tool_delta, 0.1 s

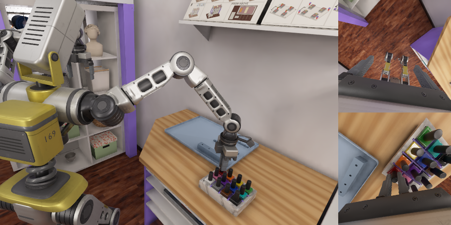R 256 553 652, 0 100 0, 5 0 -100, 16. L -439 294 1000, 0 100 0, 98 0 -20, 110. Base. Camera 628, 2 43 90, 100 -5 0

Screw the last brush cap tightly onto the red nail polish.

R500500499500500489494 B500500500
